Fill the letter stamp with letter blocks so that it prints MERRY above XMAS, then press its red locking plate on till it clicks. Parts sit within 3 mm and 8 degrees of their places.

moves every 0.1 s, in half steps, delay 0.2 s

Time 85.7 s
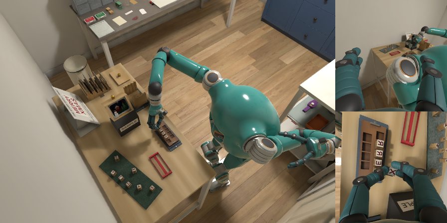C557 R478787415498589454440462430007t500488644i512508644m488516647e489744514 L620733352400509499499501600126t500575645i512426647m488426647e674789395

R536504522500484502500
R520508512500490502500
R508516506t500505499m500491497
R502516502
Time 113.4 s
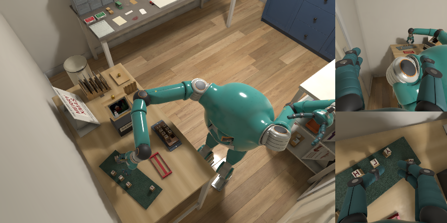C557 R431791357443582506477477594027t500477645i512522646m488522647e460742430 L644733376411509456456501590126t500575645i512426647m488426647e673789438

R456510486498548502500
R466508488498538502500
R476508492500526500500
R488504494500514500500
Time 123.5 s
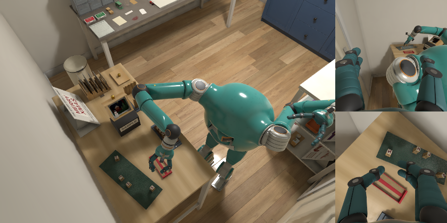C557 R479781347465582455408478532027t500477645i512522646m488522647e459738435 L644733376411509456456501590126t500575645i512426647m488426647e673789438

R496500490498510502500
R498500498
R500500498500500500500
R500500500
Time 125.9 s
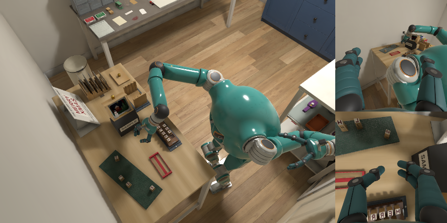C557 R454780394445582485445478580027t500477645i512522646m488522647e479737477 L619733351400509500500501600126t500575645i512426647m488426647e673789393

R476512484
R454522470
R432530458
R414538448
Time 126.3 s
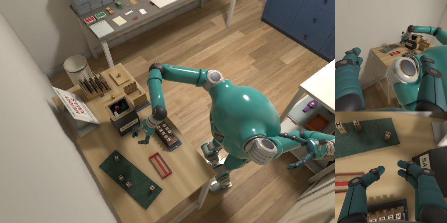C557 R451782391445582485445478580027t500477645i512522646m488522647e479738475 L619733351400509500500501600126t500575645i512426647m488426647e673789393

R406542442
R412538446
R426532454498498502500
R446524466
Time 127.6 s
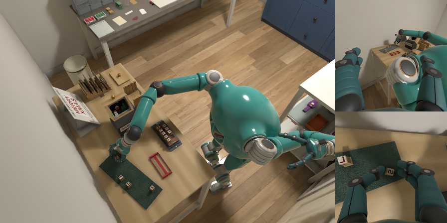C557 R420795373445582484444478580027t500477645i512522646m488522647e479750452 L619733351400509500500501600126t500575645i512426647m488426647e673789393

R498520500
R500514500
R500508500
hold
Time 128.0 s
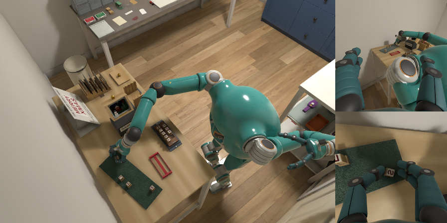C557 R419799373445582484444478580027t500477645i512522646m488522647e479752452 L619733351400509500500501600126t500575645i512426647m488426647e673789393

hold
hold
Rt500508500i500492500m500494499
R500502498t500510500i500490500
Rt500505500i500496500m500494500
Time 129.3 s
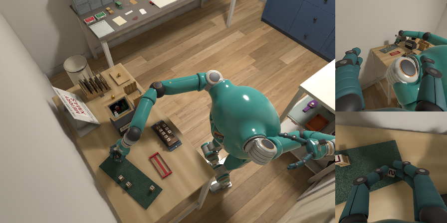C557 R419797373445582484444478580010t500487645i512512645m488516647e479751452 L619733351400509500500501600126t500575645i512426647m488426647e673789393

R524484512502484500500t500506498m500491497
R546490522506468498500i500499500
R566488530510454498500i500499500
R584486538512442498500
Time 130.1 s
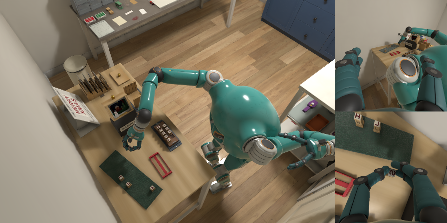C557 R443787383460585465411472536006t500488645i512508644m488516647e477745474 L619733351400509500500501600126t500575645i512426647m488426647e673789393

R602494542512428504500e514490564
R602496542510428506500e516492560
R602500542510430508500
R602506542510430510500
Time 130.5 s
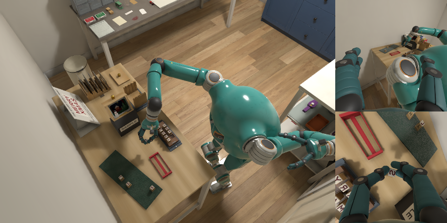C557 R466786392478587457407468482006t500488645i512507644m488516647e480743490 L619733351400509500500501600126t500575645i512426647m488426647e673789393

R600508542508430510500
R590506538504436508500
R576506532502446508500
R556508522502460506500
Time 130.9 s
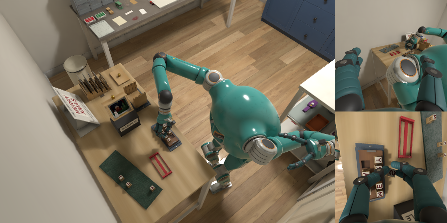C557 R489787401494589454431463437006t500488645i512507644m488516647e483743501 L619733351400509500500501600126t500575645i512426647m488426647e673789393

R538506514502474502500
R520504508500486500500
R510504504500492500500
hold
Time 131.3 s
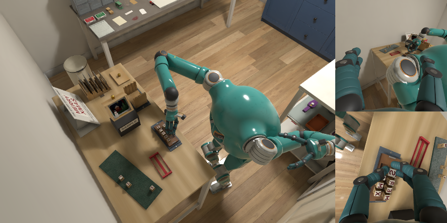C557 R500788406502589455452461421006t500488645i512507644m488516647e485744505 L619733351400509500500501600126t500575645i512426647m488426647e673789393

hold
hold
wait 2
R504506500500502502500m500490497
R508512498e500494496
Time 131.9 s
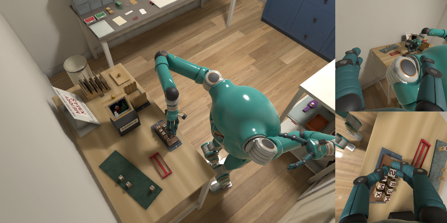C557 R501788406503589455454461420006t500488645i512507644m488516647e485744506 L619733351400509500500501600126t500575645i512426647m488426647e673789393

R506518498500500502500
R502522500
R498524502
R496518500
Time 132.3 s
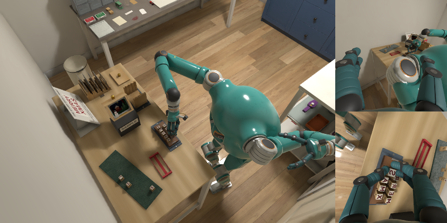C557 R502791406501589455454460421006t500488645i512507644m488516647e485744505 L619733351400509500500501600126t500575645i512426647m488426647e673789393

R498514500
R500510500
R506506500
R508502500498500498500
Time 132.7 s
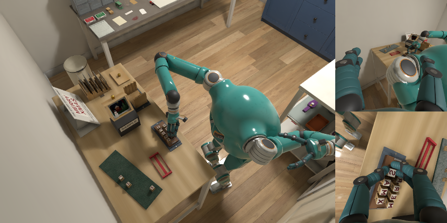C557 R501795406501589455454460421006t500488645i512507644m488516647e485746505 L619733351400509500500501600126t500575645i512426647m488426647e673789393

R502504500496500486500
R492506502494500474500
R488506504494500470500
R488504502494500472500
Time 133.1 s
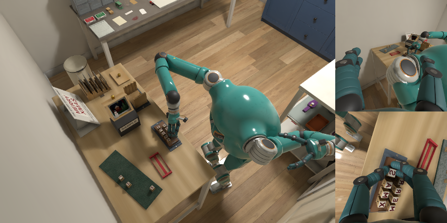C557 R502796406505588453452461421006t500488645i512507644m488516647e485747506 L619733351400509500500501600126t500575645i512426647m488426647e673789393

R492502500496500484500
hold
R500500500
R500500500500500500500
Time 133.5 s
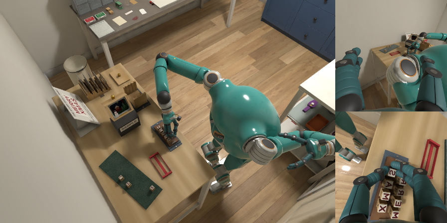C557 R500797406521584450445468423006t500488645i512507644m488516647e487751510 L619733351400509500500501600126t500575645i512426647m488426647e673789393

hold
Rt500505499i500499500m500489496
Rt500504499m500492497
R500502500t500501499i500499500m500497499
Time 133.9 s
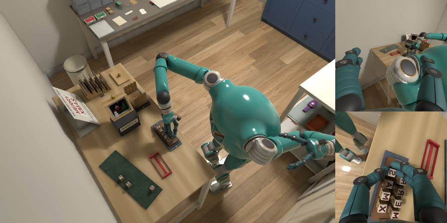C557 R500797406522584450445468423006t500488645i512507644m488516647e487752510 L619733351400509500500501600126t500575645i512426647m488426647e673789393

Rt500500499i500501500m500501500
R500502500t500498499i500503500m500503500
R500500500t500497500i500505500m500504500
R500490500t500496500i500505500m500504500
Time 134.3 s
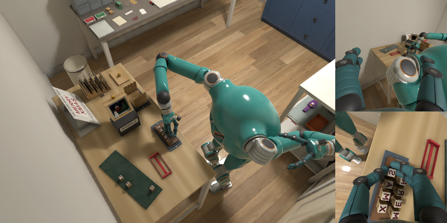C557 R500797406522584450445468423007t500487645i512507644m488517647e487752510 L619733351400509500500501600126t500575645i512426647m488426647e673789393

R500480500
R500486500t500497500i500505501m500500499
R500496500i500505502m500498500
Rt500498501i500505502
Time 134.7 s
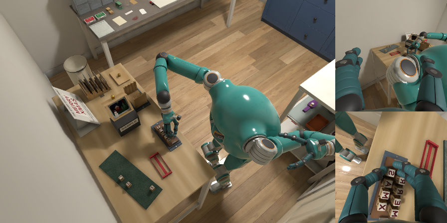C557 R500795406521584450445468423016t500483645i512512644m488521647e487751510 L619733351400509500500501600126t500575645i512426647m488426647e673789393

Ri500504501
R500496500t500494501i500507501m500503500
R500478500t500487500i500515500m500512499
R500460498t500479500i500522500m500520500
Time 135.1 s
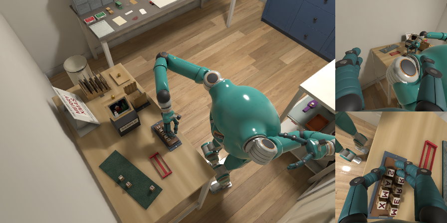C557 R500794406521584450445468423020t500481645i512517646m488519647e487751510 L619733351400509500500501600126t500575645i512426647m488426647e673789393

R496468490504504502500t500481500i500520500m500520500
R490486476508506504500
R480498456516512506500e474478434
R472500438524518506500
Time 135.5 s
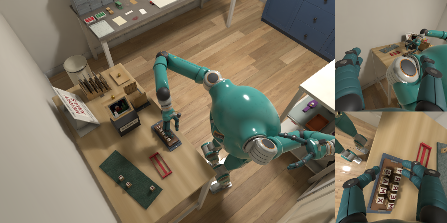C557 R500788405520584450444468423054t500463646i512535647m488535647e486748508 L619733351400509500500501600126t500575645i512426647m488426647e673789393

R466502422530522508500
R460506410534526510500
R458512408536528510500
R458516408536526508500
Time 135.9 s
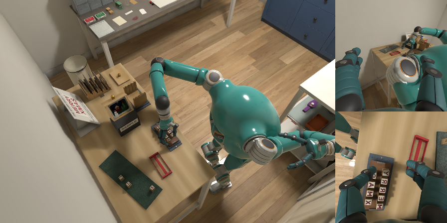C557 R494788393511592464436479426066t500458646i512541647m488541647e479743488 L619733351400509500500501600126t500575645i512426647m488426647e673789393

R462518416532524506500
R468518430526520504500
R476516450518516504500
R484512468512510504500
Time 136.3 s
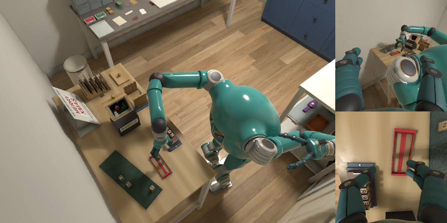C557 R484792374502599489424494436066t500458646i512541647m488542647e480739455 L619733351400509500500501600126t500575645i512426647m488426647e673789393

R490508482508506502500
R496504490
hold
hold
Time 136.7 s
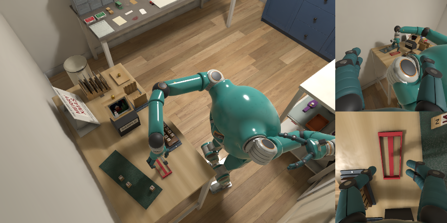C557 R480795366500600500418500442066t500458646i512541647m488542647e485739440 L619733351400509500500501600126t500575645i512426647m488426647e673789393

hold
R502518500
R502538498
R502544498
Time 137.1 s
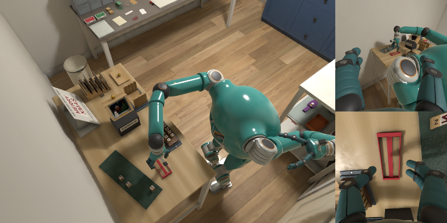C557 R480795365500600500418500443066t500458646i512541647m488542647e485739440 L619733351400509500500501600126t500575645i512426647m488426647e673789393

R500540500
R500532500
R500524500
R500518500
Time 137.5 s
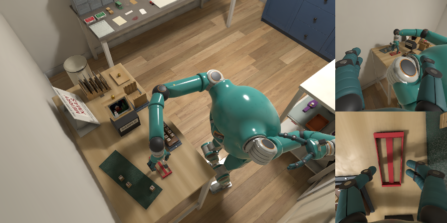C557 R481803365500600500418500443066t500458646i512541647m488542647e484744440 L619733351400509500500501600126t500575645i512426647m488426647e673789393

R500514500
hold
hold
Ri500501500
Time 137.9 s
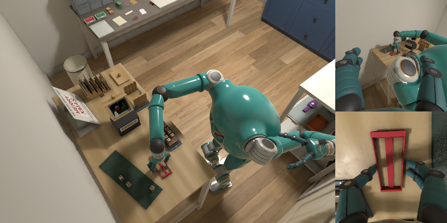C557 R481807365500600499418499443066t500458646i512541646m488541647e484746440 L619733351400509500500501600126t500575645i512426647m488426647e673789393

Rt500499500
Rt500504500i500496500m500496500
Rt500505500i500495500m500495500
hold
Rt500505500i500495500m500495500
Rt500505500i500496500m500495500
Rt500503500i500498500m500498500
Rt500506499i500496500m500496500
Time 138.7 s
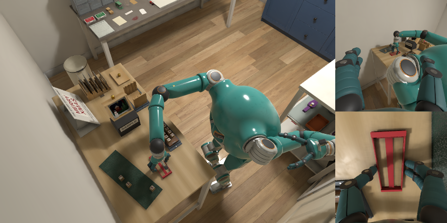C557 R481807365500600499418500443061t500460646i512538646m488539646e484746440 L619733351400509500500501600126t500575645i512426647m488426647e673789393

Rt500510498i500493499m500493499
hold
Rt500509499i500492499m500492499
Ri500491499
hold
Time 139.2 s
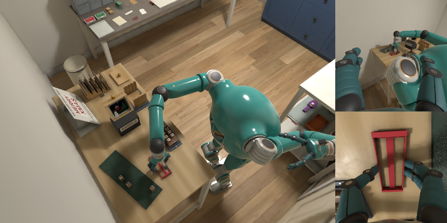C557 R481807365500600499418499443055t500464645i512536646m488536646e484746440 L619733351400509500500501600126t500575645i512426647m488426647e673789393

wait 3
R502496502e500492500
R502482502e502482500
R500458500
R500442500
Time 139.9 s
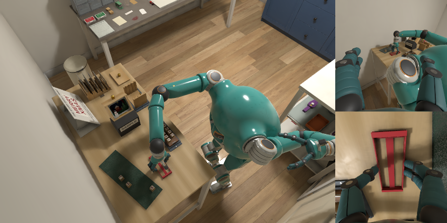C557 R481806365500600500418500442055t500463645i512536646m488536646e484745440 L619733351400510500500501600126t500575645i512426647m488426647e673789393

R500444500
R500446502
R502466510
R506486524
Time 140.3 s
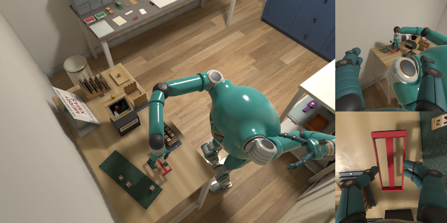C557 R481794365500600500418500443055t500463645i512536646m488536646e485739440 L619733351400509500500501600126t500575645i512426647m488426647e673789393

R508492548500498500500
R512492570
R514492588
R516492600
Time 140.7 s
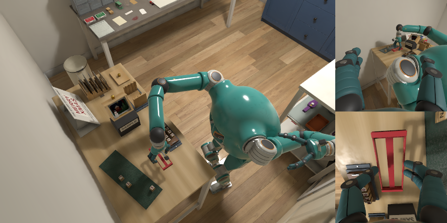C557 R482791373500600500419499442055t500463645i512536646m488536646e483736446 L619733351400509500500501600126t500575645i512426647m488426647e673789393

R518494604500498500500e490488600
R518498602e498490598
R516500592502498498500e502496588
R514504576e506498572
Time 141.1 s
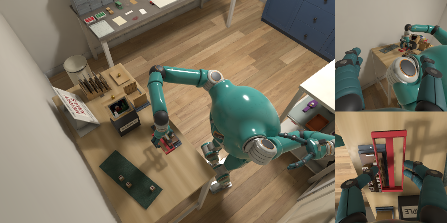C557 R486789395499600499419498441055t500463645i512535646m488536646e480734467 L619733351400509500500501600126t500575645i512426647m488426647e673789393

R510502556e506500556
R508502538
R504504520
R502510508
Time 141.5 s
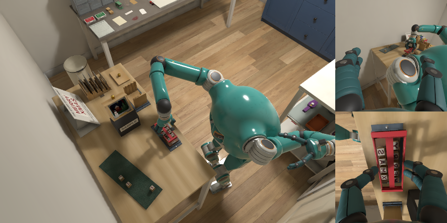C557 R489789410499600499420499440055t500463645i512535646m488536646e481734484 L619733351400509500500501600126t500575645i512426647m488426647e673789393

R500506502
R498504500
hold
hold
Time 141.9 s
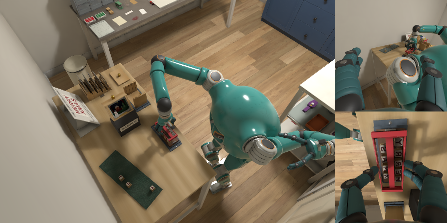C557 R489791412500600500420499440055t500463645i512535646m488536646e481734487 L619733351400509500500501600126t500575645i512426647m488426647e673789393

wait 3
R500506496496500500500
R500512494494500498500
R500512498
R500510500
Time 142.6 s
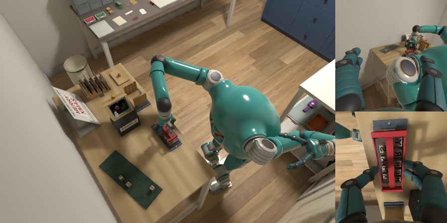C557 R489791412500600499420499441055t500463645i512535646m488536646e481735487 L619733351400509500500501600126t500575645i512426647m488426647e673789393

R500510500
R500512500
R500514500
R500516500
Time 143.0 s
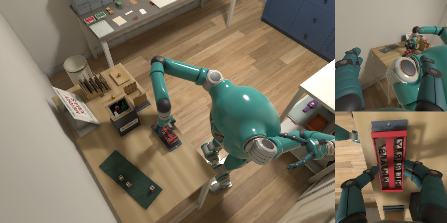C557 R489794411501600497420499441055t500463645i512535646m488536646e481736487 L619733351400509500500501600126t500575645i512426647m488426647e673789393

R500516500
R500516500
R500514500
R500512500
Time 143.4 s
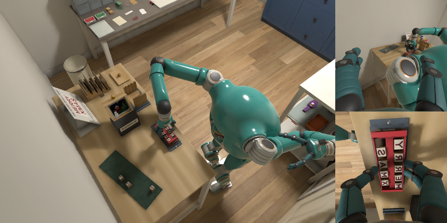C557 R489797411501600497420499440055t500463645i512535646m488536646e480738487 L619733351400509500500501600126t500575645i512426647m488426647e673789393

hold
hold
hold
R500502500t500507499i500494500m500495500
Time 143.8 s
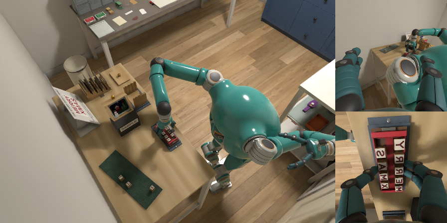C557 R489799411501600497420499441055t500463645i512535646m488536646e480739487 L619733351400509500500501600126t500575645i512426647m488426647e673789393

Rt500502500i500498500m500498500
Rt500499500i500501500m500501500
R500498500t500498500i500502500m500502500
R500490500t500497500i500503500m500504500
R500482500t500496500i500504500m500504500
R500486500
R500496500498500500500i500503500
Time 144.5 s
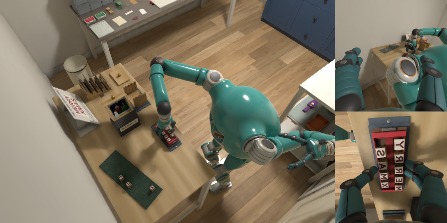C557 R489798411501600497420499440060t500460645i512538646m488538646e480739487 L619733351400509500500501600126t500575645i512426647m488426647e673789393

hold
Rt500499500m500501500
Rt500504500i500496500m500496500
Rt500510500i500490500m500495500
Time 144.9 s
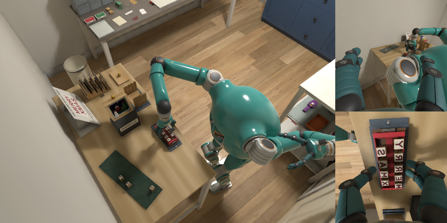C557 R489797411501600496420498441066t500458645i512541646m488541646e480739488 L619733351400509500500501600126t500575645i512426647m488426647e673789393

Rt500510500i500490500
Rt500505500i500495500m500495500
Rt500503500i500496500m500495500
Ri500498500m500495500
Rt500502500m500499500
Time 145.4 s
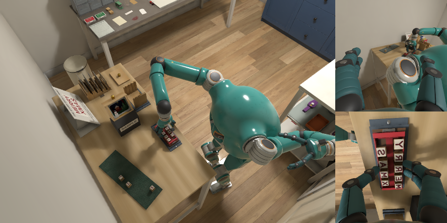C557 R489797411501600496420498441050t500466645i512533646m488536646e481739488 L619733351400509500500501600126t500575645i512426647m488426647e673789393

Rt500509498i500494499m500495499
Rt500515496i500489498m500491498
R500502500t500499500i500500501m500498500
R498506500i500502501m500500501
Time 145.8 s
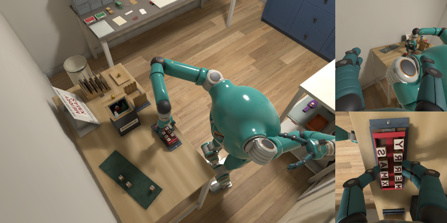C557 R489797411501600496420498441045t500469645i512531646m488532646e480739488 L619733351400509500500501600126t500575645i512426647m488426647e673789393

R498514500
R500520500t500496501i500503500
R500526502i500504501
R500532502t500499501e498506498
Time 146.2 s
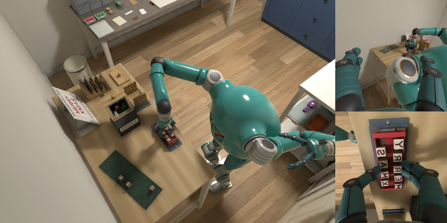C557 R489797411500600496420498441045t500468645i512528646m488531647e480739488 L619733351400509500500501600126t500575645i512426647m488426647e673789393

R500532502t500500501i500505502e498506494
Rt500503500i500501502m500497500
Rt500509499i500497501m500494499
Rt500514497i500493500m500490498
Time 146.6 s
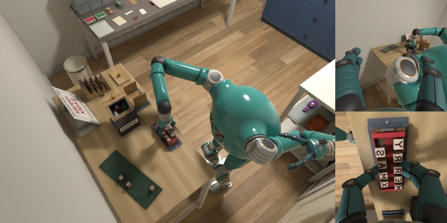C557 R489798411499600495420496441046t500466645i512528644m488531647e481738488 L620733351400509500500501600126t500575645i512426647m488426647e673789393

Rt500515497i500492500m500489498
Rt500514497m500490498
R502526502t500510498i500494500m500493499
R502514502t500503500i500498500m500498500
R502502502t500499500i500501500m500502500
